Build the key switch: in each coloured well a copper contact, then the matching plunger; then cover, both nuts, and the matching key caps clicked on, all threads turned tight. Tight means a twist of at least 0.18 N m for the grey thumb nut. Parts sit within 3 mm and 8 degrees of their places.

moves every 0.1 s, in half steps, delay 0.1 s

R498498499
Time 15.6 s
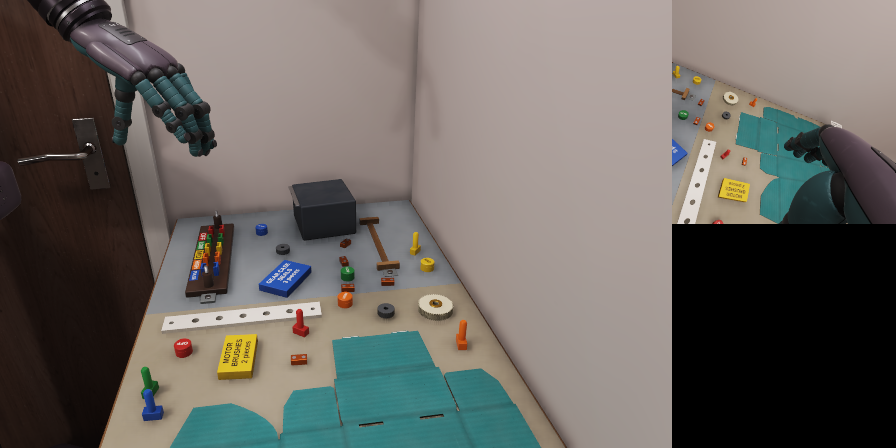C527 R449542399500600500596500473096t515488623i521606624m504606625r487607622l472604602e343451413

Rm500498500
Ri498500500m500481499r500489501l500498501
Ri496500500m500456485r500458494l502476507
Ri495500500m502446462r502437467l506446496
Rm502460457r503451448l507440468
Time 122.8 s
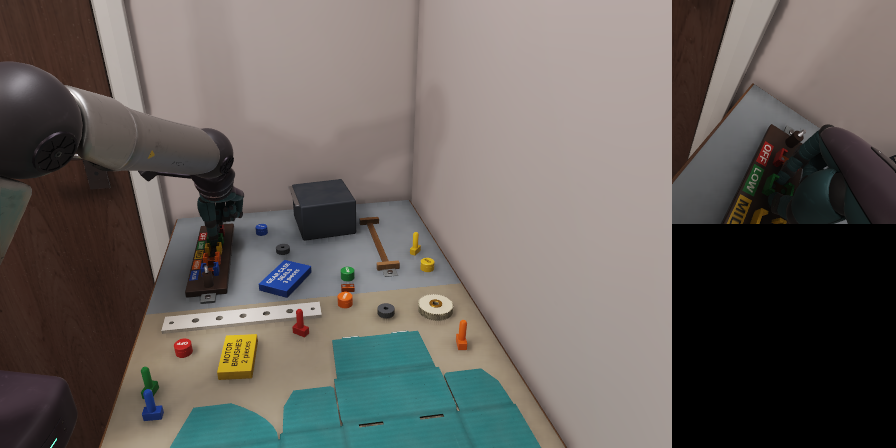C527 R441612468493600500490500600002t515535625i516559625m507545565r490542557l478541553e432526361

Rt500490500i499510500m500500502r500500502l500500501
Rt500489499i499507500r500500503l500500503
Rt500489499i499505500m500498505r500499504l501498505
R499500497i499503500m500498505r500500504
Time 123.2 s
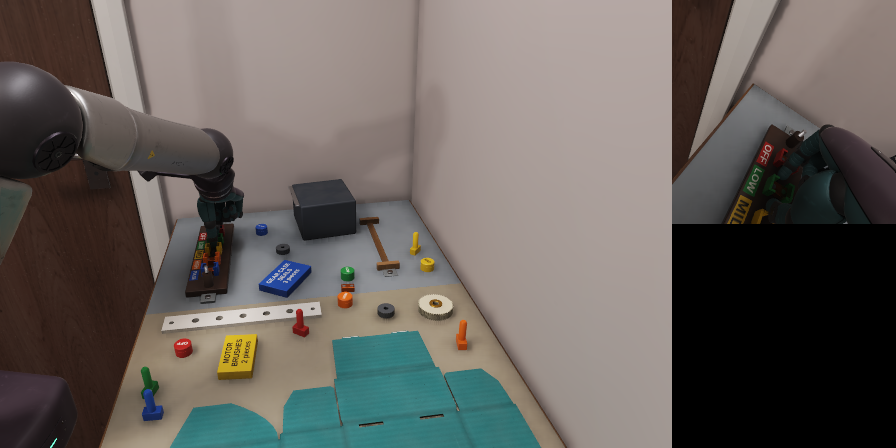C527 R441613468493600500490500600013t515528624i515567625m507545567r490542560l478541555e432526361

Rt500492501m500500502r500500502l500500502
Ri500503500m499500502r500500502l500500502
R500496496t500498501i500498500m499501503r500499503
R500488496t501504500i501494499m500500501r500499500l501499499
R500476496m500500497r500500497l501500497
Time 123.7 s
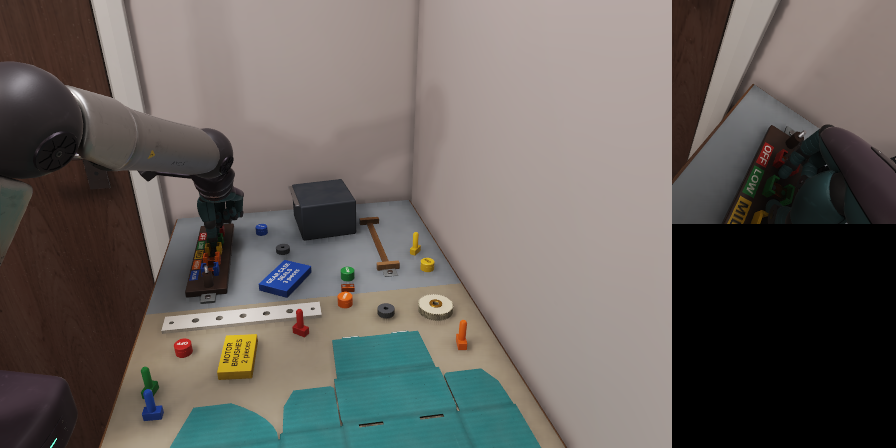C527 R441613468493600500490500600013t515527623i515568625m506543572r490541564l478540559e432526362

R499464497t501504500i501495499r500500497
R503452495500508500500t499496501i499505501m500500502r500500502l500500502
R514440489500524500500t499495501m500500505r500500502l500500502
R536432475500542500500r500500502
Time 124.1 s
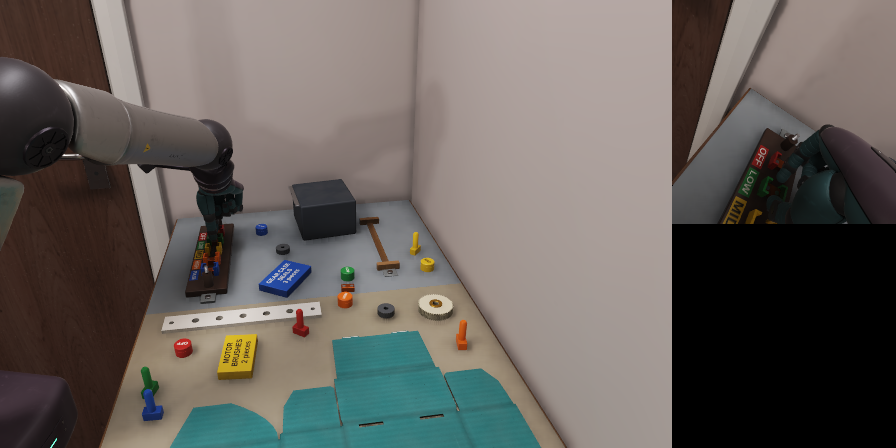C527 R441609467493600500491500600006t516531623i516562624m506543569r490541562l479540556e430525360

R562432459500558500500r500500502l500500501
R585442443501566498500
R600454435501572498500
R606466432501574498500
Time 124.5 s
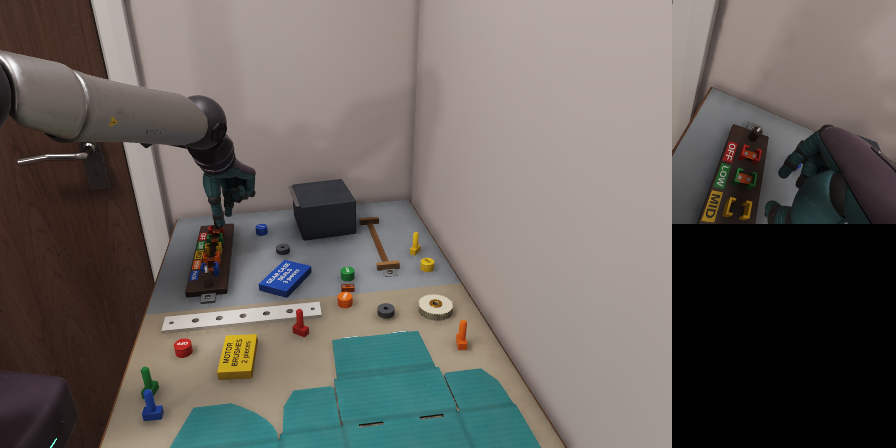C527 R450598462493600501519500598015t515526624i515568625m506543574r490541565l478539559e419518356

R607478430500574500500
R610486429500574500500
R611494427498574499500
R610502429499574497500
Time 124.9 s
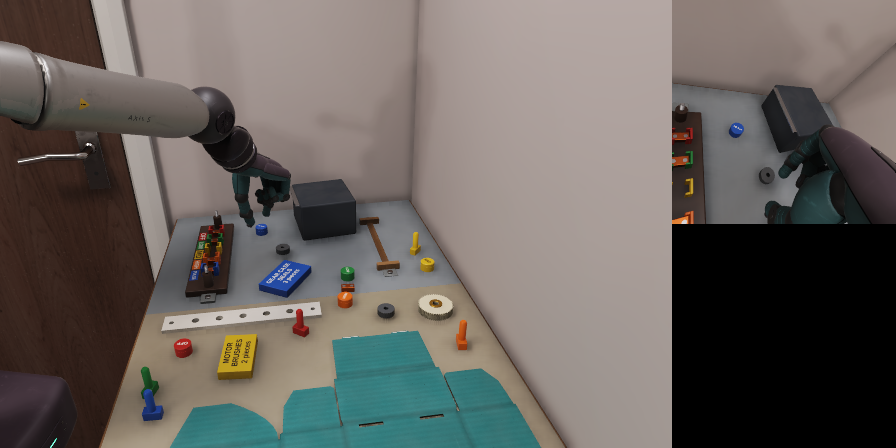C527 R468594451494600504557500582015t515526624i515568625m506543574r490541566l478539559e410514356

R610510429499574497500
R609520431499574497500
R606532432499574497500
R597544438499570497500
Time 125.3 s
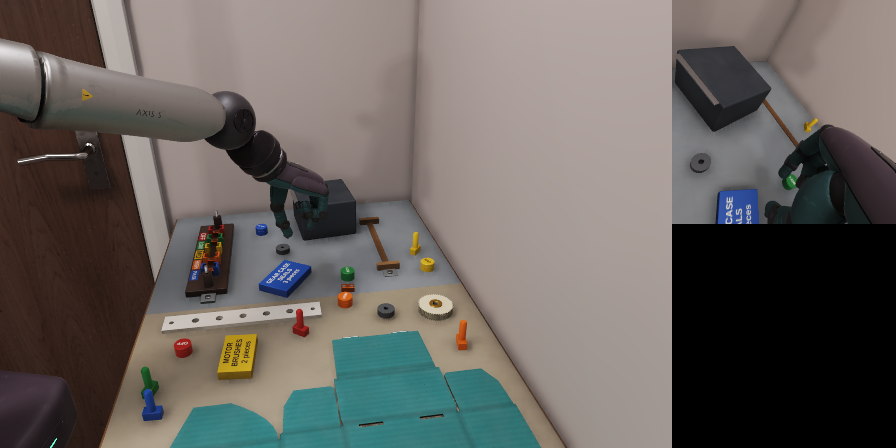C527 R486595440496600506586500552015t515526624i515568625m506543574r490541566l478539559e408514360

R582556446499564497500
R561558461499556497500
R536556475499544497500
R518542486501530498500
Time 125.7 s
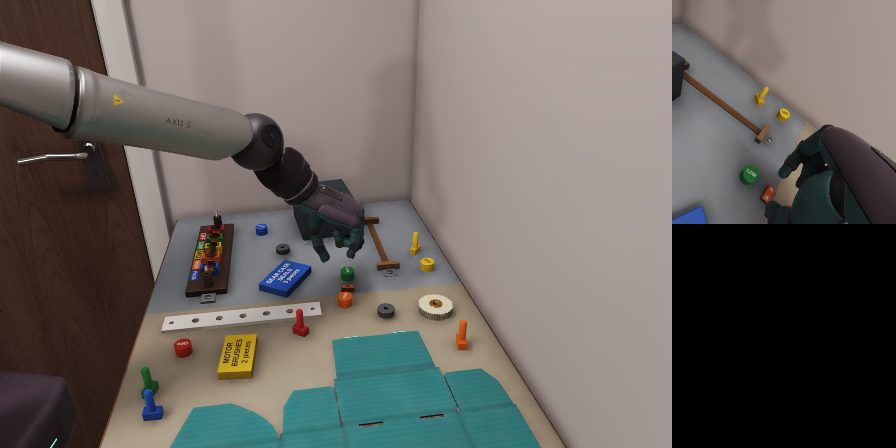C527 R501603431499600506599500517015t515526624i515568625m506543574r490541566l478539559e412517368

hold
hold
hold
hold
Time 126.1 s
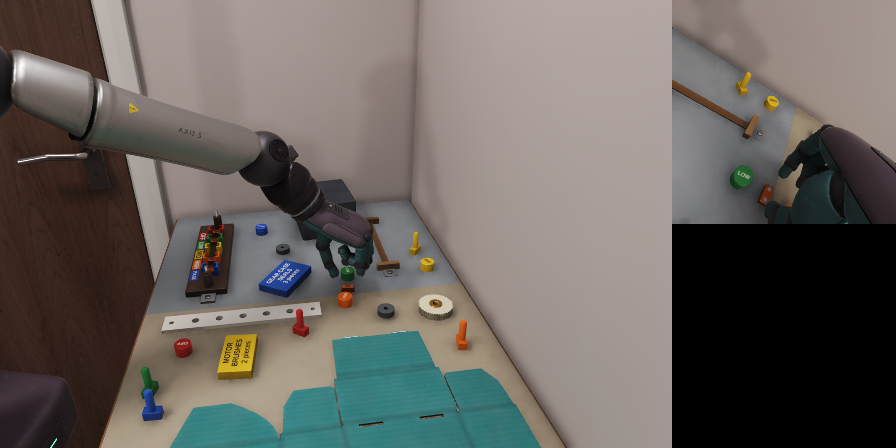C527 R503609430501600507600499504015t515526624i515568625m506543574r490541566l478539559e413518373

hold
R498514499
R498530499498502499500
R498538499
R498536499
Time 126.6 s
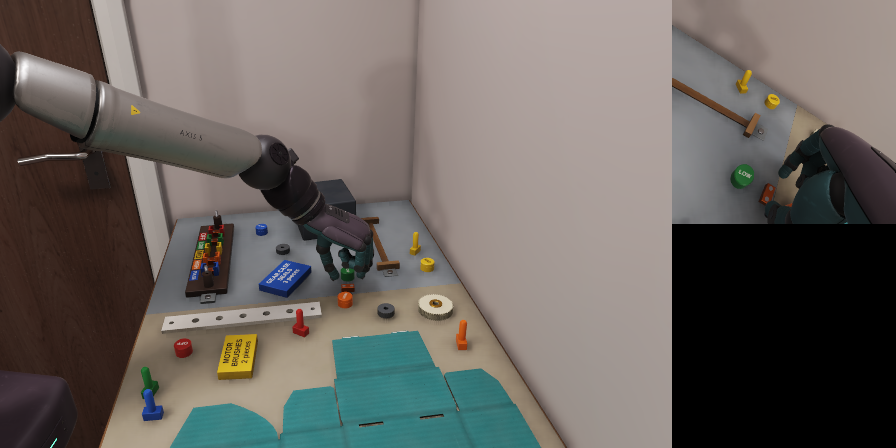C527 R503611430501600506600499503015t515526624i515568625m506543574r490541566l478539559e413519374

R496524498500500500500
hold
hold
R498500499
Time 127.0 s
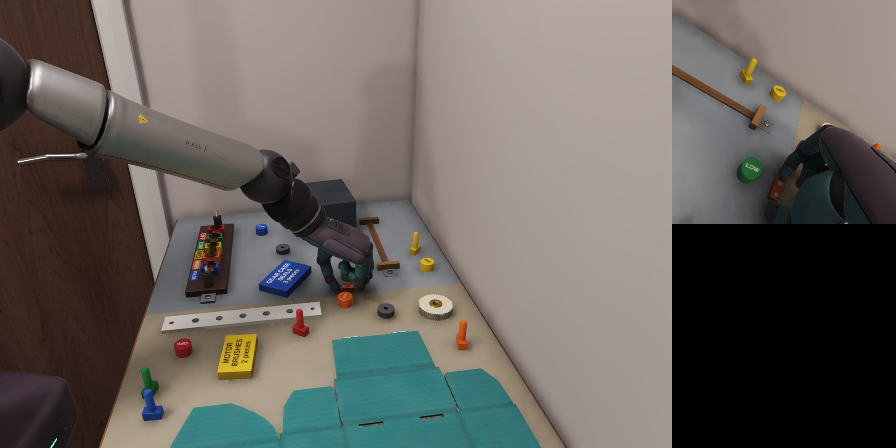C527 R503616430501600506600499503015t515526624i515568625m506543574r490541566l478539559e414520376

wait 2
Rt500504500i500496500
hold
Ri500495500
Rt500504500i500495500
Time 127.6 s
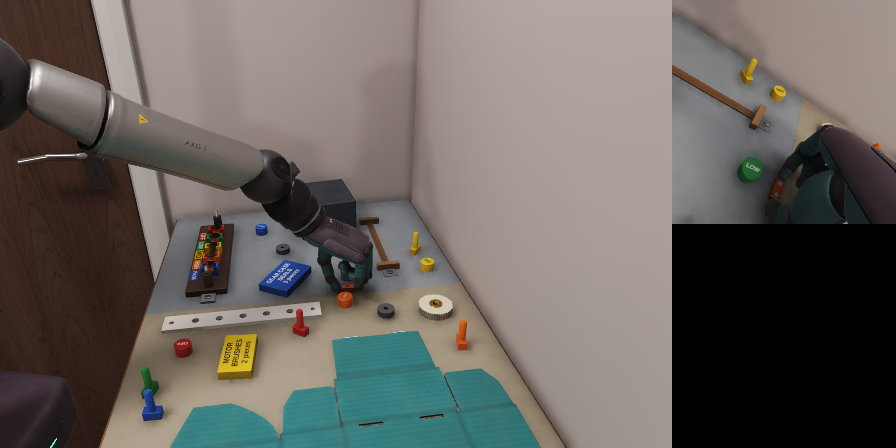C527 R503616430501600506600499503011t515528624i515565625m506543574r490541566l478539559e414520376

Rt500504500i500495500
Rt500501500i500498500
Rt501505498i501494498m500500499r500500499l501500499
Rt501506498i501493498m500500497r500500497l501500497
Rt500508498i501492498
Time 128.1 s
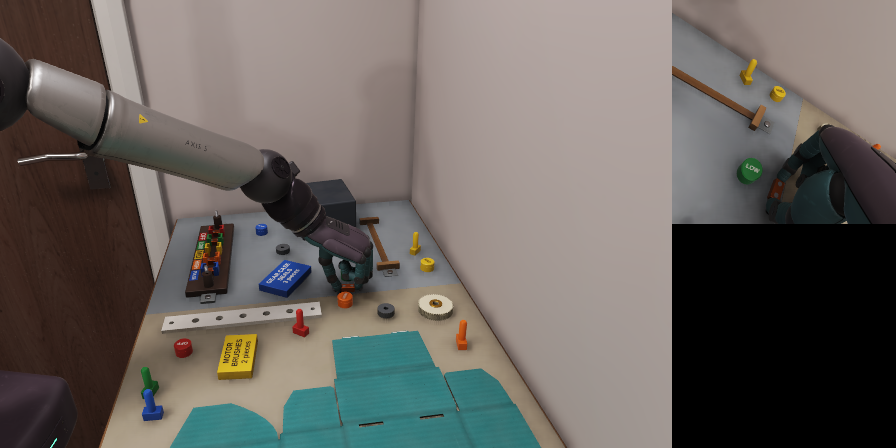C527 R503615430501600506600499503009t515529625i515564626m506543574r490541566l478539559e414520376

Rm500500497r500500497
Rm500500497r500500497l500500498
Rt501507499m500500497l500500498
Rm500500497r500500497l500500498
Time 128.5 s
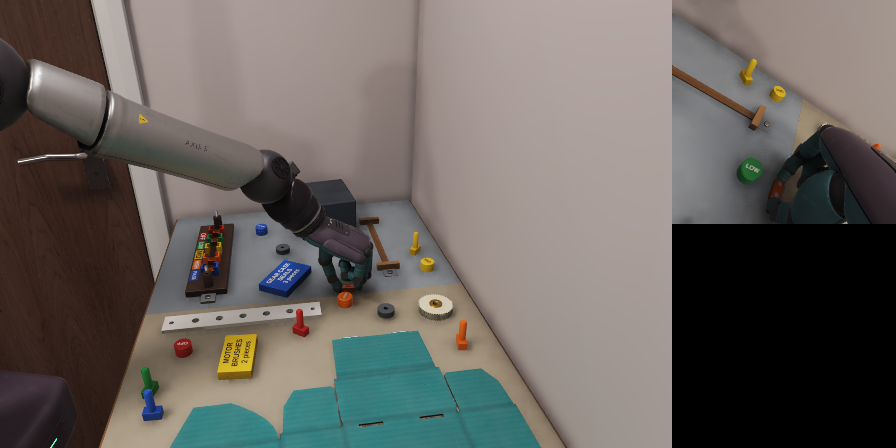C527 R503616430501600506600499503008t515530624i515563626m506543571r490540562l479539556e414520376

hold
R499500497m500500497r500501498l500501499
R504498495
R514498494
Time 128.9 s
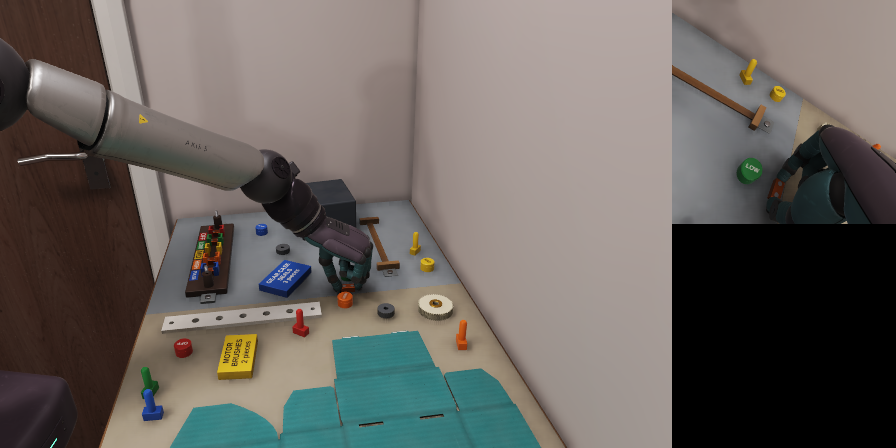C527 R503616430501600506600499503008t515530624i515563626m507544567r490541559l479540554e414520376

R525498490
R532498489
R531498491
R527498491
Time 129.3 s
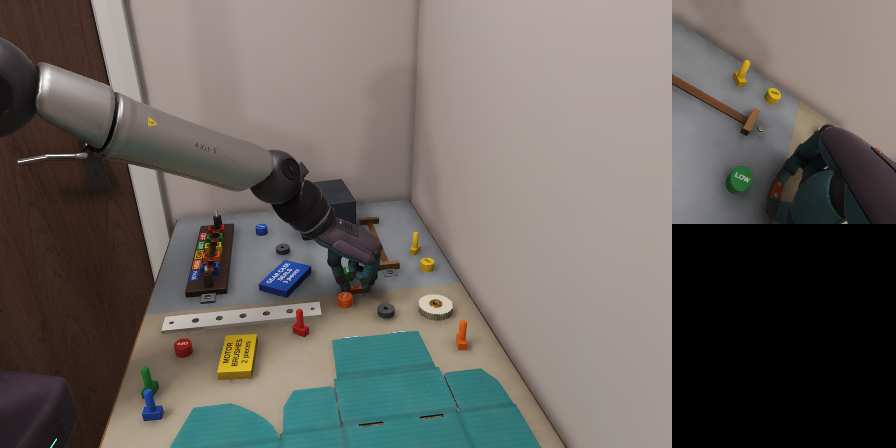C527 R507615429501600506600499503008t515530625i515562626m507544565r490541558l479540553e416521375

hold
hold
hold
hold
R499500497t501505499i501495499m500501500r500501500
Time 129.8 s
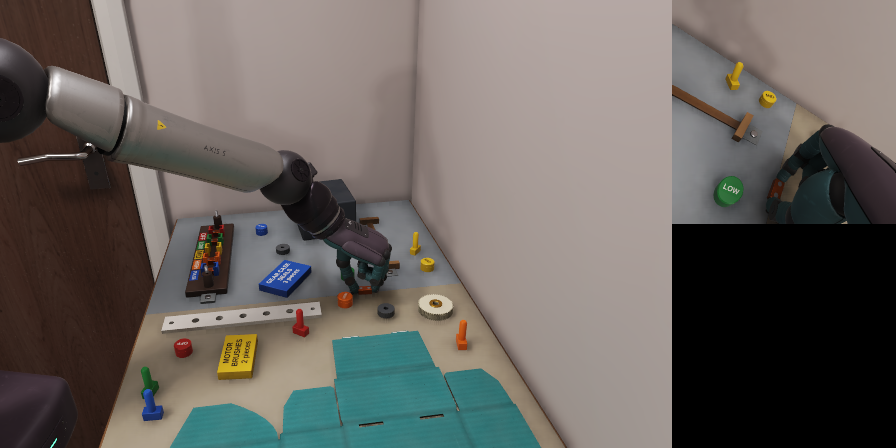C527 R510615428501600506600499503008t515530625i515563626m507544565r490541558l479540553e419522375

Rt500502500i500498500m500501500r500501500
Rt500499500i500501500m500499500r500499500
Rt500498500i500501500m500499500r500499500
R498498499
R498488499t500499500
R498478499500496500500i500501500
R498474499500482500500
R499480497500462500500t500501500m500500502r500500502l500500502
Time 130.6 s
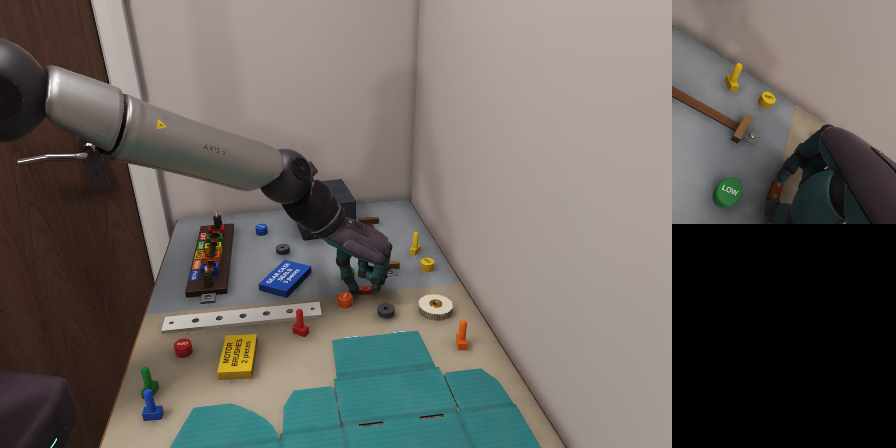C527 R511614428501600506600499503011t515528625i515564626m507543565r490541559l478540553e419522375

R498488499502444501500m500501504r500499504l500499504e535498428
R499492497502430501500m500500504r500499504e549506408
R498490499501424498500t500501500r500500504l501499503e561516396
R500488500501420498500m500500502r500500502l500500502e568528391
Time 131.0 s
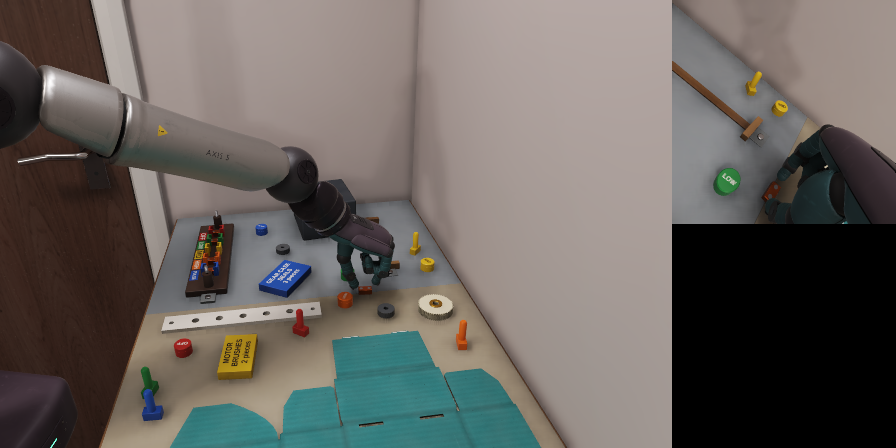C527 R510613428498600505596500529011t515528625i515565626m507544569r491540562l478540557e423521365

R500488500503420499500m499500502r500500502l500500502
R501488498503420499500m499500502r499500502
R501488498503420499500m500500502
R499486497503418499500m500500502r500500501
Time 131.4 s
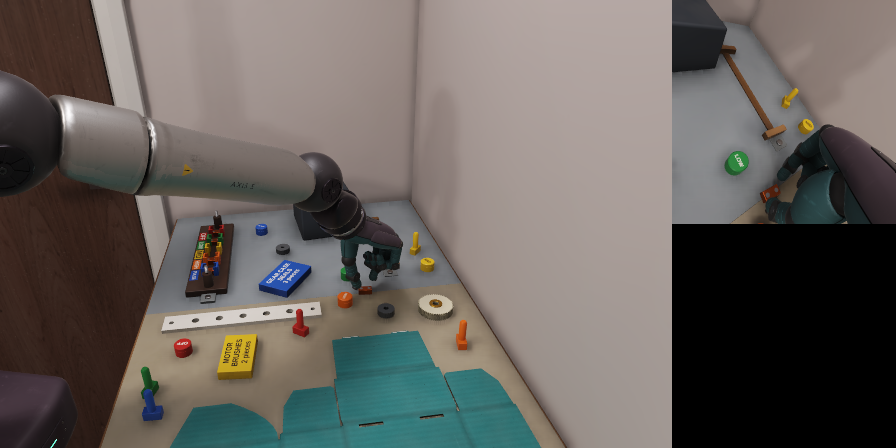C527 R510612428496600504574500568010t515529625i515565626m506543571r490540565l478539559e434527348

R499488497503418499500m500500502
R501490498502420501500m500500502
R501492498502424501500
R501492498502430501500
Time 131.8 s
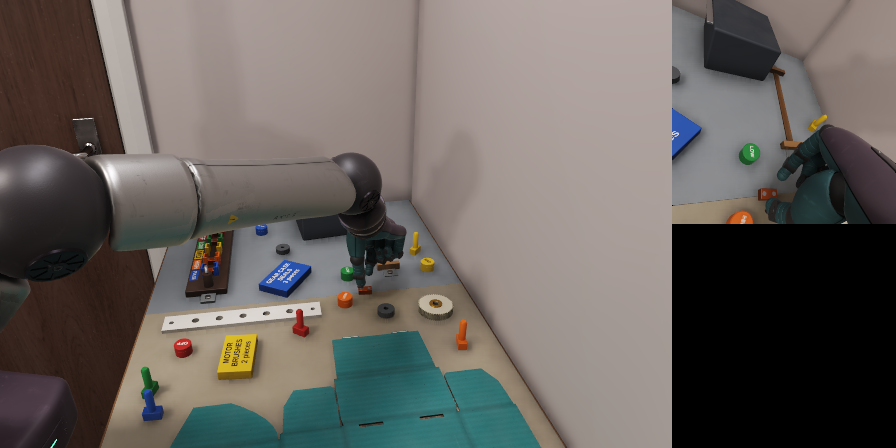C527 R511610428495600502536500593010t515529625i515565626m506543573r490540566l478539560e446539338

R499494497502442501500
R498496499500456500500
R498500499500474500500
hold
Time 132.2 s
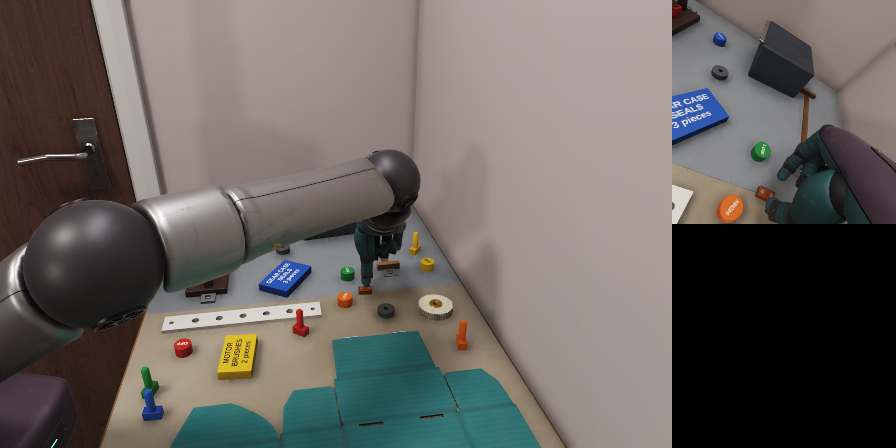C527 R511609428494600501502499600010t515529625i515565626m506543574r490540566l478539560e454549338

hold
hold
hold
R496512498
R495528497500502500500
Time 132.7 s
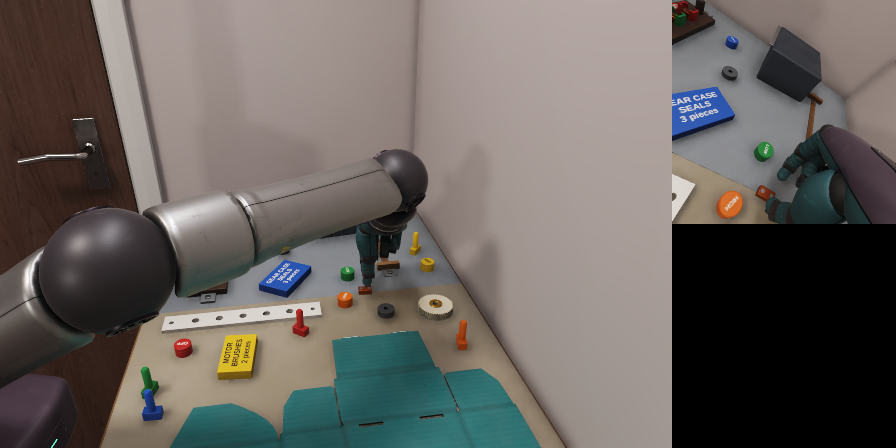C527 R511609428494600501497499600010t515529625i515565626m506543574r490540566l478539560e455551339

R495536496
R497534496
R496522498
hold
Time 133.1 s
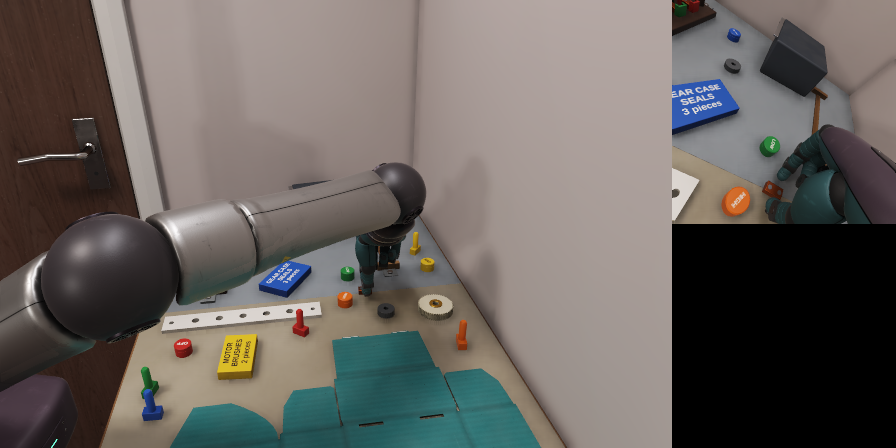C527 R511614428494600501497499600010t515529625i515565626m506543574r490540566l478539560e455552338

R498502499
hold
Ri500499499
Ri499499499
Rt500506500i500494500
Ri500496501
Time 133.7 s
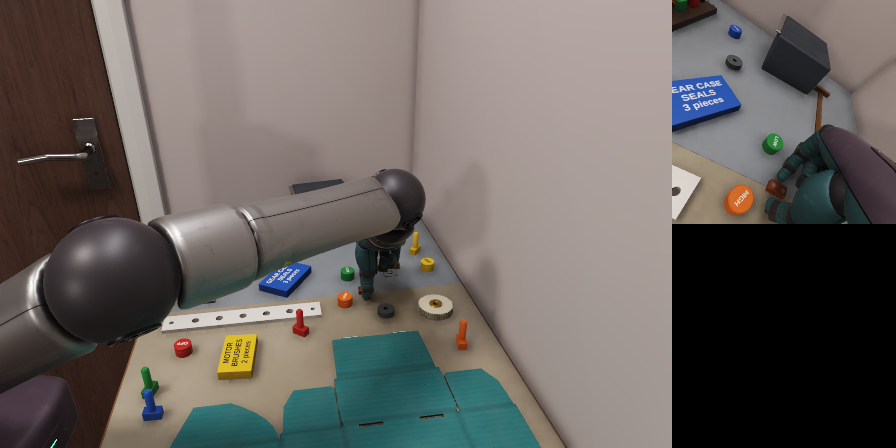C527 R511616428494600501498499600009t515529625i515564625m506543574r490540566l478539560e456553338

Rt500506499i501495500
Rt500507500i501493500
hold
Rt500502499i501496499
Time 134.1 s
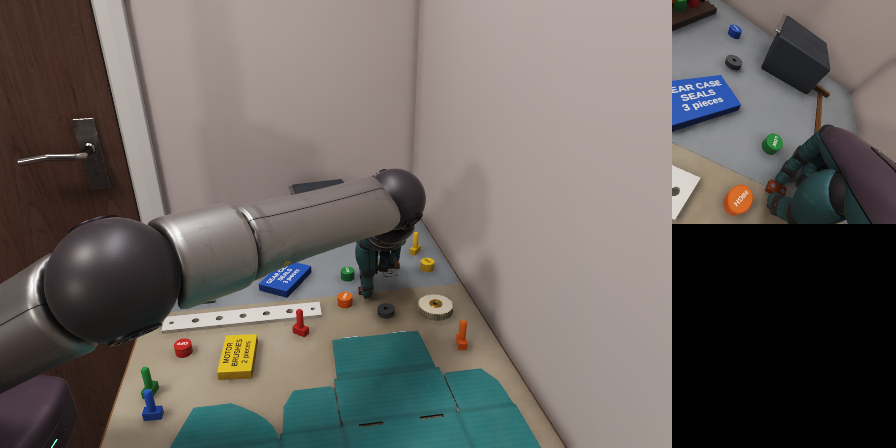C527 R511615428494600501498499600002t515534625i516560626m506543574r490540566l478539560e456553338

R496504498t500502498m500500498r500500498l501500499
R498508499l501500498
R497510496t500503499m500500497r500500498
Rr500501498l500500498
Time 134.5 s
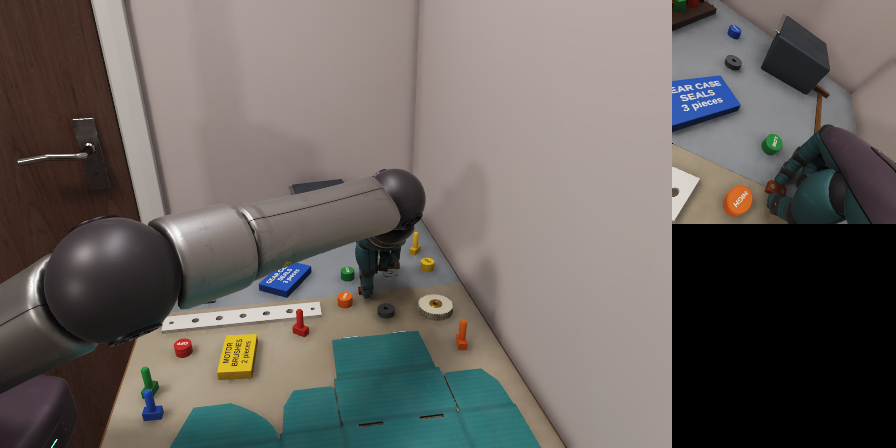C527 R511615428494600501498499600001t515534625i516558626m506543573r490540565l479539559e456553338

hold
hold
R497500496t501507498i501494498m500500498r500500499l500500499
R497492496i501493498m500500497r500500497l500501498
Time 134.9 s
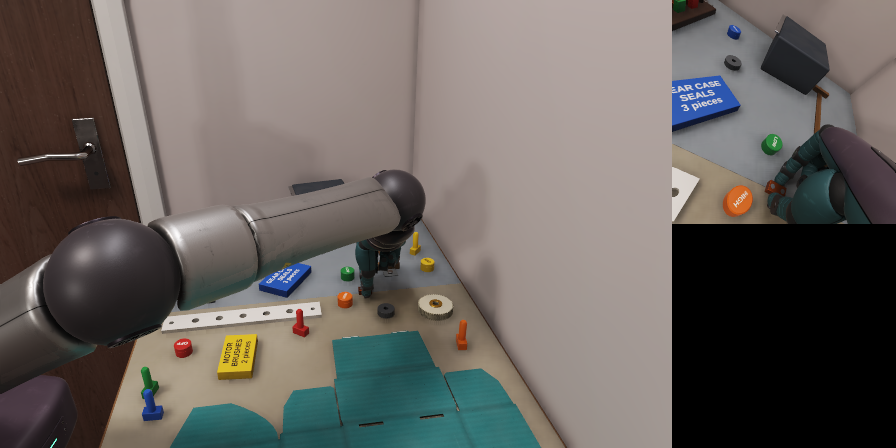C527 R511616428494600501498498600001t515535624i516558626m506543571r490541563l479539557e456553338

R496484498t501508498i501492497m500500497
R494474499m500500497r500500497l500501498
R481452506m500500497r499501498l500501498
R462436515501498498500
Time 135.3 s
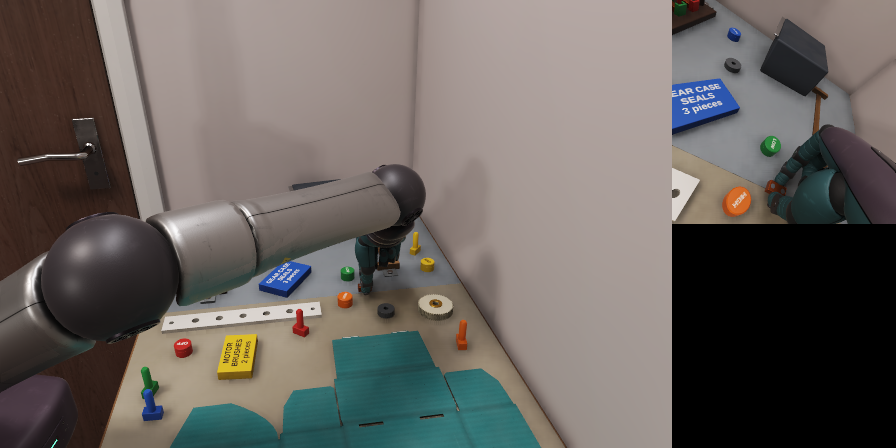C527 R511614428493600501498499600000t515535624i516558626m507543567r490541560l478540554e455552338

R431432529
R402438541500496500500m500501499r500501499l500500499e461446497
R382452552e458444500
R371464555500496500500e456446503
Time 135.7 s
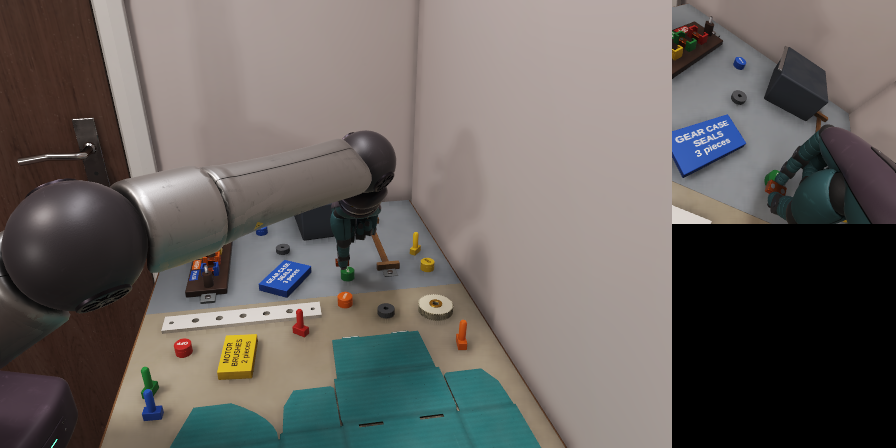C527 R499603433494600501496499600001t515535624i516558625m507544565r490542558l478541553e450545338

R366474557e454446507
R363484558500496500500
R363492558
R362498560499496502500
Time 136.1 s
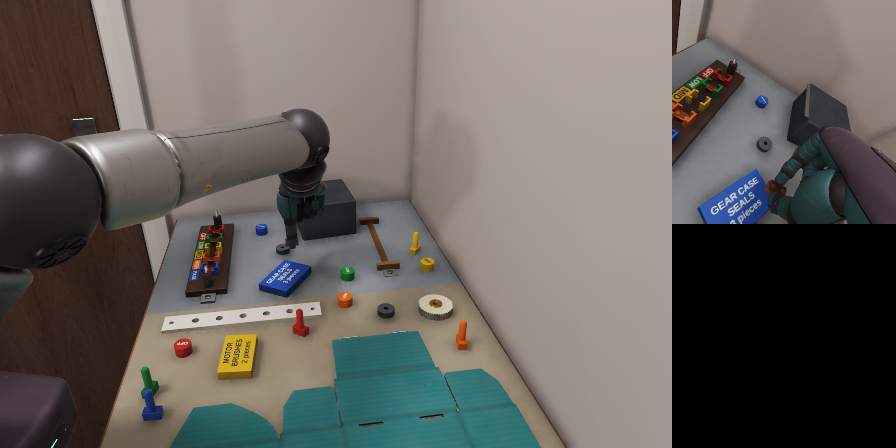C527 R478599443494600500494499600001t515535624i516558625m507544565r490542558l478541552e443536339

R362504560
R363512558500496500500
R375520553500496500500
R390528544
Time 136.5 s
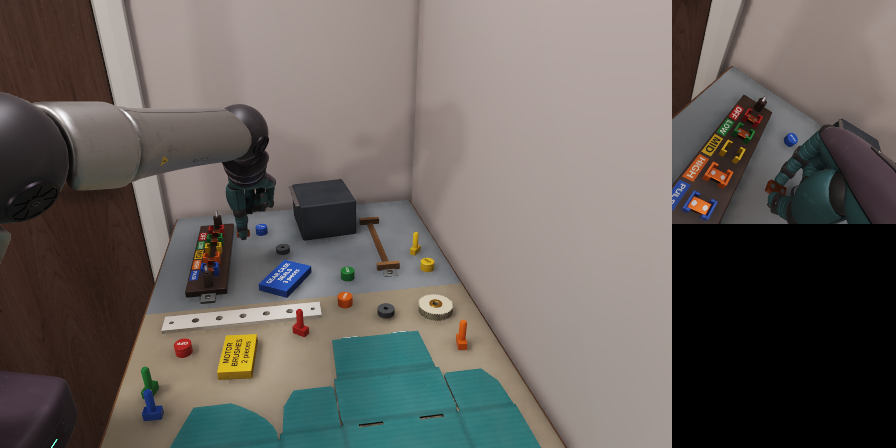C527 R458600451494600500493500600001t515535624i516558625m507544565r490542558l478541552e436529344

R417534533500498500500
R443534521500498500500
R468524511
hold
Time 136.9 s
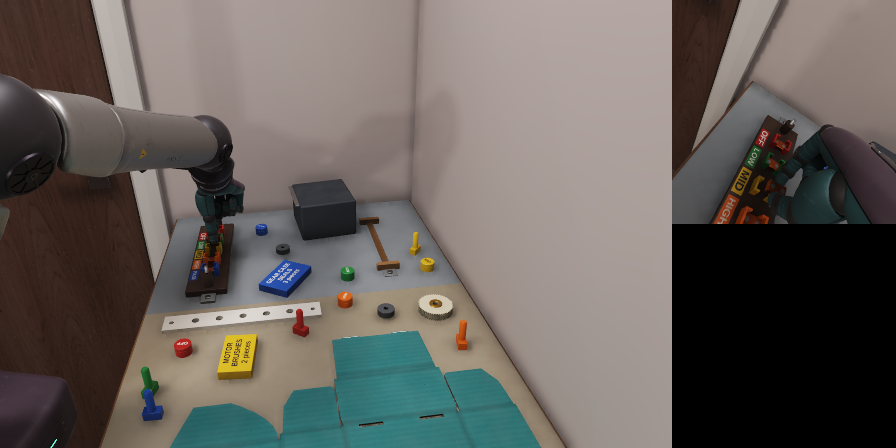C527 R443606458494600499491500600001t515535624i516558625m507544565r490542558l478541552e433526349

hold
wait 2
R498500499501500498500
R498504499
R498506499501502498500
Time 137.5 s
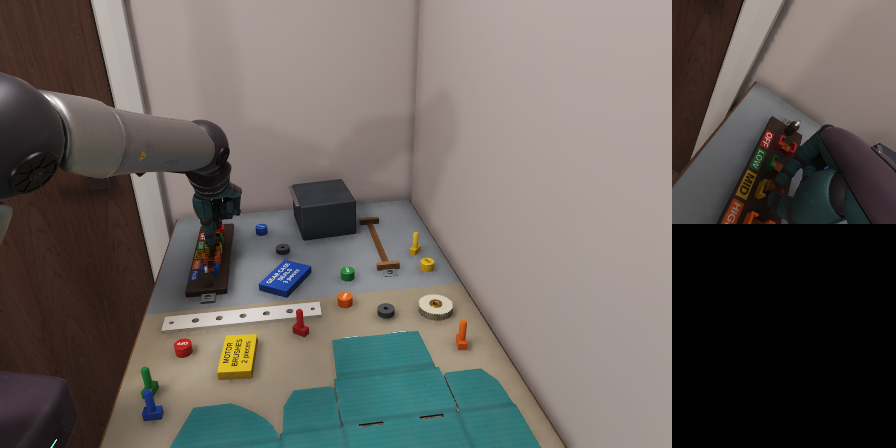C527 R442607459494600499491500600001t515535624i516558625m507544565r490542558l478541552e433526350

R498506499
R498506499
R498506499
hold
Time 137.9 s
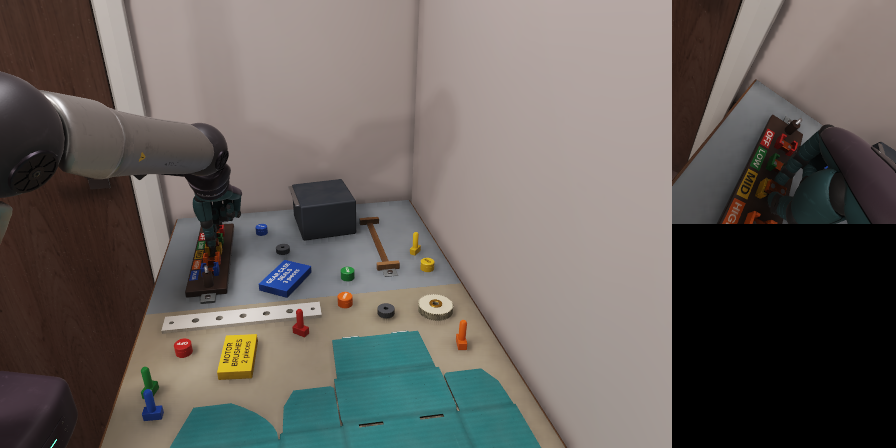C527 R442608459495600500491500600001t515535624i516558625m507544565r490542558l478541552e433526350

hold
R496500498
hold
hold
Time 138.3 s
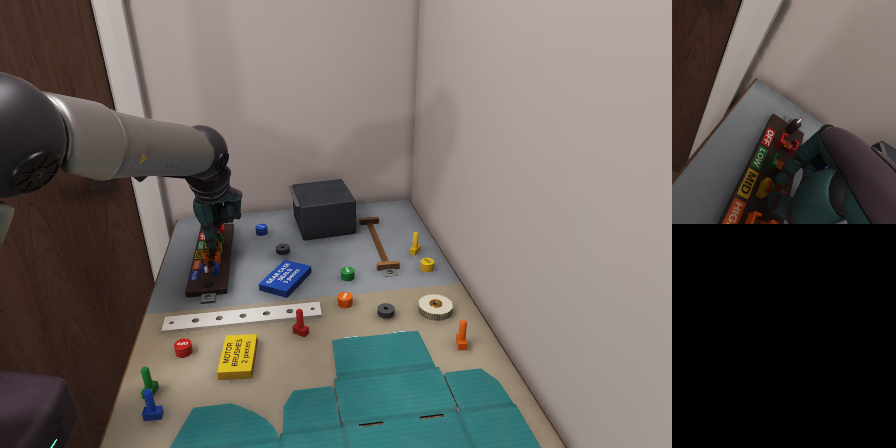C527 R442609459495600500492500600001t515535624i516558625m507544565r490542558l478541552e433526351

R498500499
R498502499t502508498
R498506499
R497508496
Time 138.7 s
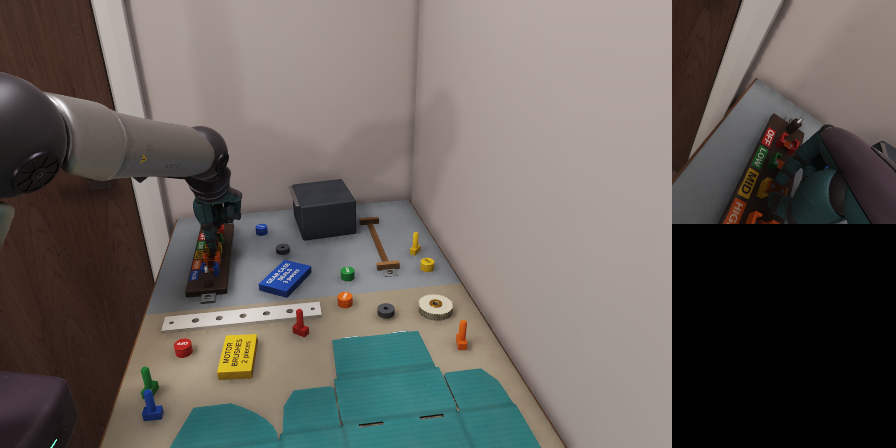C527 R442609459495600500492500600001t516535624i516558625m507544565r490542558l478541552e433526351

R497510496
R496510498
R496510498
R498510499
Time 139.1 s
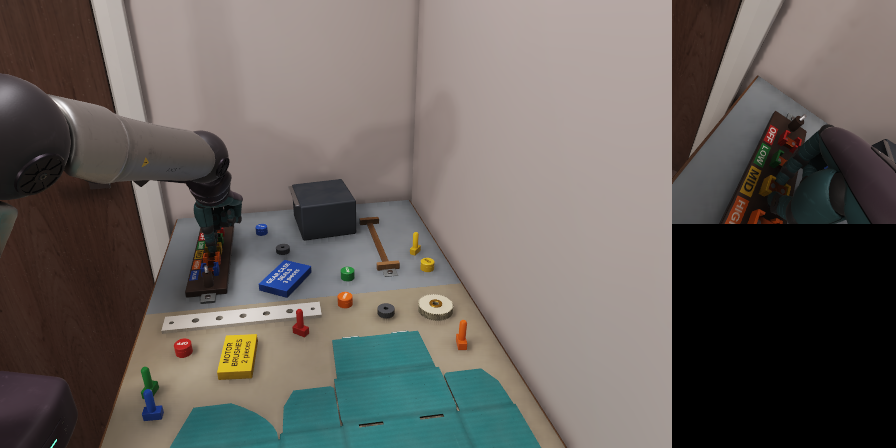C527 R442611459495600500492500600001t516535624i516558625m507544565r490542558l478541552e434527351

R498508499
R498506499
R496502498
hold
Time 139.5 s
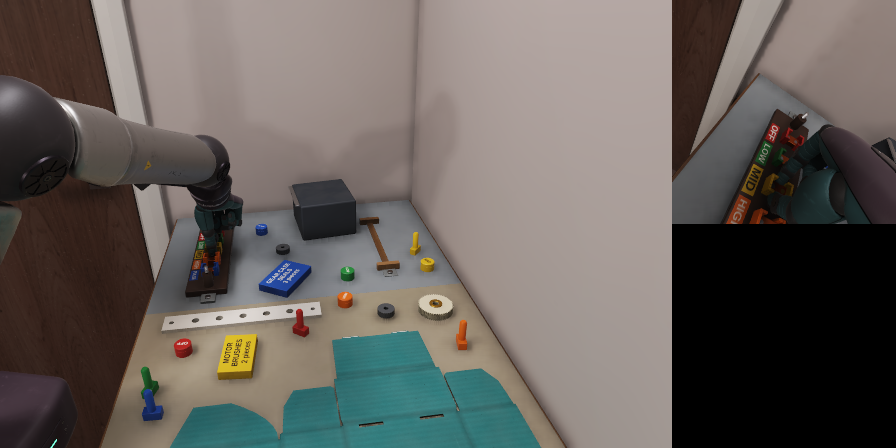C527 R442613459495600500492500600001t516535624i516558625m507544565r490542558l478541552e434527351

hold
Rt501504499i500497499
Rt501500500i500499500
Rt500498500i500502500
R498500499t500496500i500504500
Rt500494500i499507500m500500502r500500502l500500502
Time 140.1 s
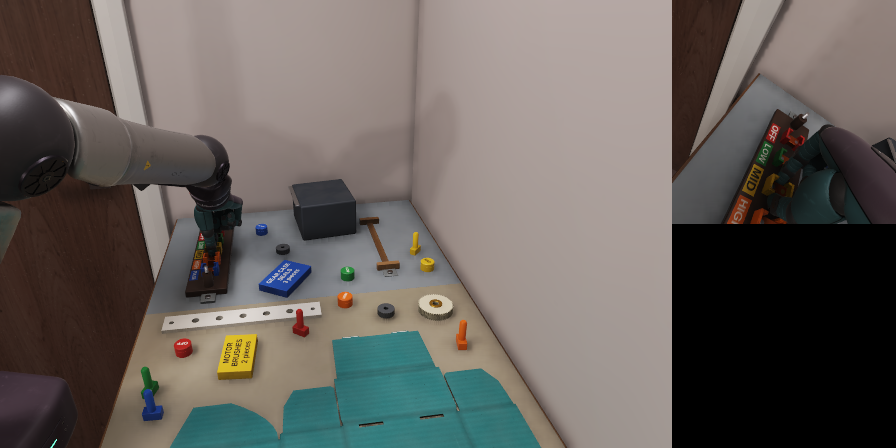C527 R442612459495600500492500600003t515534625i516559626m507544565r490542558l478541552e434527351

Rt500493500i499507500m500501504l500500503
Rt500494500i499507500m500501504r500497504l501498505
Rt500496500m500501504r500498504
Rt500496500m500498505r500499504l500500502
